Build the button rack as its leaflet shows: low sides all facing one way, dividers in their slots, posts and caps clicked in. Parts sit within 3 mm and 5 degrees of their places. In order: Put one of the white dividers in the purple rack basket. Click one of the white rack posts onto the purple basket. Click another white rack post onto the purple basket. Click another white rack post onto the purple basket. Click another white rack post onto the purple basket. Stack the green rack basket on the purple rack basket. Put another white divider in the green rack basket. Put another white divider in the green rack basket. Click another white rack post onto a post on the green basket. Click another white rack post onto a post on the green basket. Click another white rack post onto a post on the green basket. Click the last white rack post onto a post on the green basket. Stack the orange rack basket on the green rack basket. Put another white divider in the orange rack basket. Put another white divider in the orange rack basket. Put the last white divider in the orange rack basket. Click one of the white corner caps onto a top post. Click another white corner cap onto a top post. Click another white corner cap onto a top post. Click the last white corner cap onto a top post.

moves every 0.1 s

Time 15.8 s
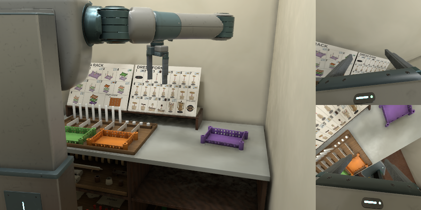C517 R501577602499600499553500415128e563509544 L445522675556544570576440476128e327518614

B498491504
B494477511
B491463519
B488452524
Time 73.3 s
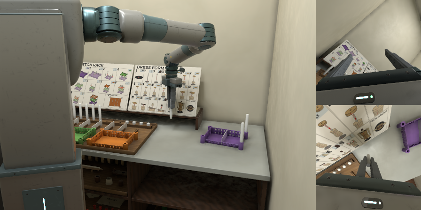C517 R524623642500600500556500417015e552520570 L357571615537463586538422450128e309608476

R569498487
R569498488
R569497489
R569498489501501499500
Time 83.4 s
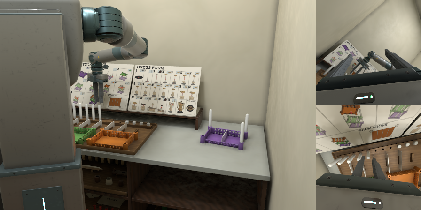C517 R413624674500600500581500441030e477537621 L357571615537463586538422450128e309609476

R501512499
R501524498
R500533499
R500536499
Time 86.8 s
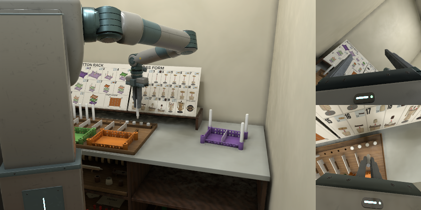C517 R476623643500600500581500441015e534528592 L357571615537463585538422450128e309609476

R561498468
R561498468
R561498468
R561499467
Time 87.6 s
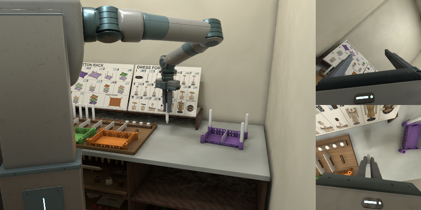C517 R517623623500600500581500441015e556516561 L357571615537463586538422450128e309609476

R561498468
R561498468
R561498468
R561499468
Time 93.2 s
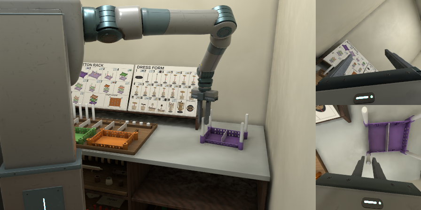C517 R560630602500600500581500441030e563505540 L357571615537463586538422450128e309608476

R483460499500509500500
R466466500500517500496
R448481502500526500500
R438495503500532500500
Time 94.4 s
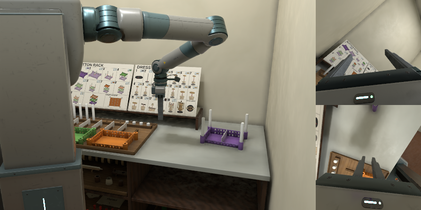C517 R503626604500600500490500400026e559514555 L357571615537463586538422450128e309608476

R430509502500536500500e477531548
R430508503500537500500e474531549
R430508503500537500500e470533549
R429509503500537501500e466534548
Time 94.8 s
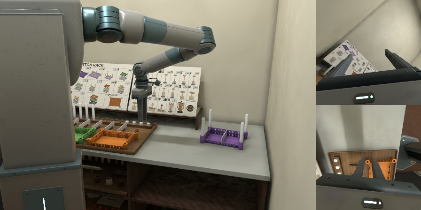C517 R480630605500600500450500413026e550525571 L357571615537463586538422450128e309609476

R429509502501536501500
R429509502501536500500
R430509502500536500500
R430509502500537500500
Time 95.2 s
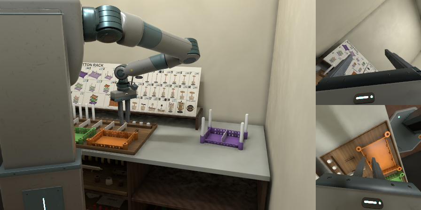C517 R459633606500600500423500437026e536538586 L357571615537463586538422450128e309608476

R430509502500537500500e446538537
R430509502501537500500e443538534
R430509503501536500500e440537530
R431509502501536500500e439538524
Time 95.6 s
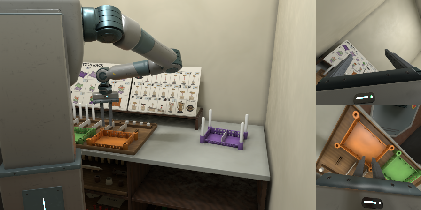C517 R433637607500600500402500480026e518550598 L357571615536463586538422450128e309608476

R435510502500533500500e441535519
R441511501500531500500e445533513
R450512501500526501500e454527508
R460512501501521501500
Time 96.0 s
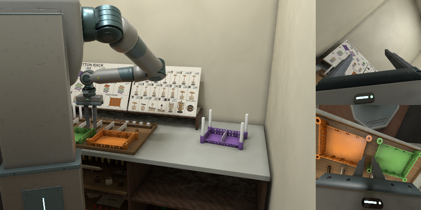C517 R414641608500600499401500514026e499562603 L357571615536463586538422450128e309608476

R472510501501514500500
R482507500501509500500
R490504499
hold
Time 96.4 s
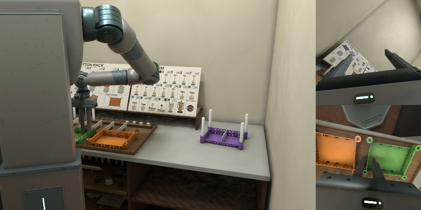C517 R408643608500600500403500524026e492566603 L357571615537463586538422450128e309608476

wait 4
R501499500
hold
hold
R501499499500501500500
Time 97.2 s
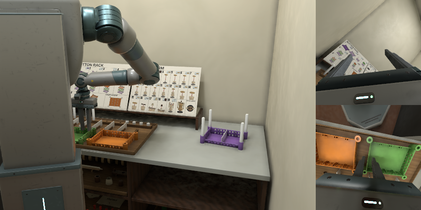C517 R408643608500600500403500524026e492566603 L357571615537463586538422450128e309608476

hold
hold
hold
R500505500
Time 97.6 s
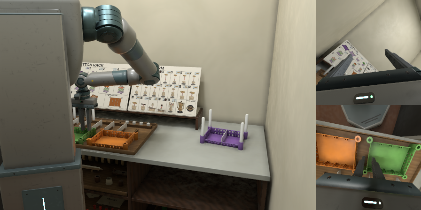C517 R408643608500600500403500525026e492566603 L357571615537463586538422450128e309608476

R499512500
R499524499
R499532499
R501529499
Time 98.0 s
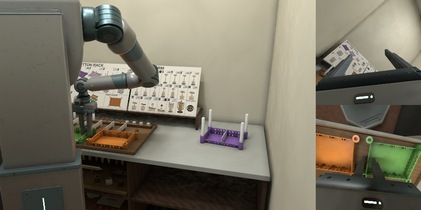C517 R407650608500600500403500525026e491569601 L357571615537463586538422450128e309608476

R501519499
R500508499
hold
hold
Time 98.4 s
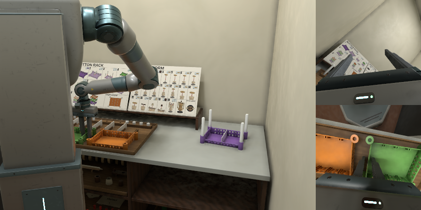C517 R408655608500600500403500525026e490571600 L357571615537463586538422450128e309608476

R500499499500500500474
hold
hold
hold
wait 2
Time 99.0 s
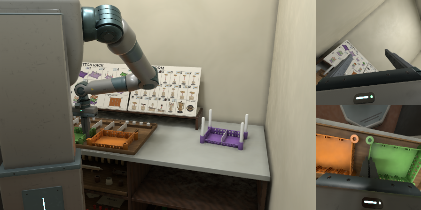C517 R408655608500600500403500525003e490571600 L357571615537463586538422450128e309608476

R500491499
R500482499
R501469500
R506460499e510482510
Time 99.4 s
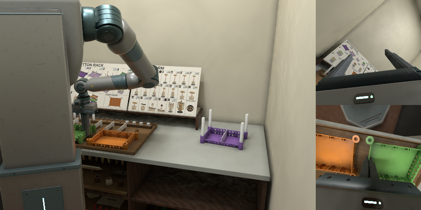C517 R408649608500600500403501525003e491570601 L357571615537463586538422450128e309608476

R522460497e526477505
R541466495500501501500e543475497
R557476493e556475486
R565482492500502500500e562474480
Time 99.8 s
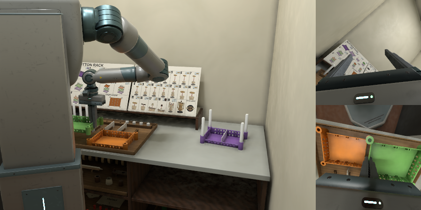C517 R421638607500600500403500526003e503562601 L357571615537463585538422450128e309609476

R568486491
R569487492500502500500
R568488492
R568487492500502500500
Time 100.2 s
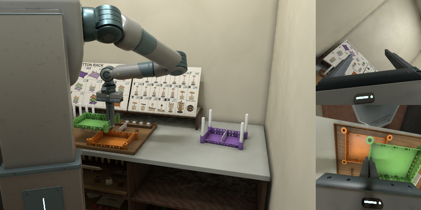C517 R441635605500600500404500528003e524552591 L357571615537463586538422450128e309608476

R568487491
R568487491500502500500
R568487492500502500500e547456459
R568487492500502500500e543453458
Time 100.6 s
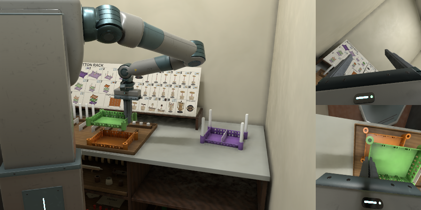C517 R467631602500600500405500530003e542540578 L357571615537463585538422450128e309608476

R568487492500502500500
R568487491500502500500
R568487491500502500500
R568487492
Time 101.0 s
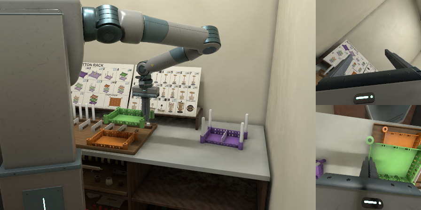C517 R490627600499600500405500532003e554524563 L357571615537463585538422450128e309608476

R567487492500502499500
R567487492
R567487492501502500500
R568486492501502500500
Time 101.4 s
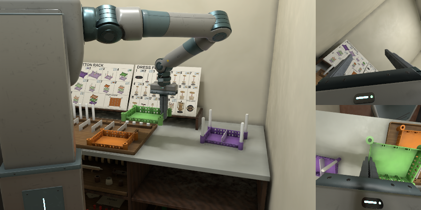C517 R513623598500600500406500533003e561509549 L357571615537463586538422450128e309608476

R568487491
R568487491500502500500
R568487492500502500500e503473471
R568487492e502477473
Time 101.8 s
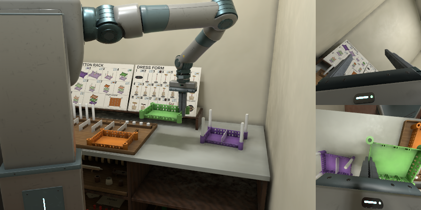C517 R536619596499600499406500535003e563498538 L357571615537463586538422450128e309608476

R568487492501502499500e501481476
R568488491501502499500
R568489491501502499500
R568490492500502500500
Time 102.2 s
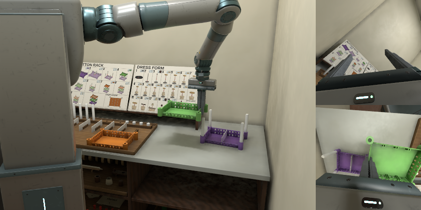C517 R559616594500600500407500537003e563492531 L357571615537463586538422450128e309608477

R569490492500502500500
R568491492500502500500
R568491491501502499500e501504495
R567491492501502499500e502510499
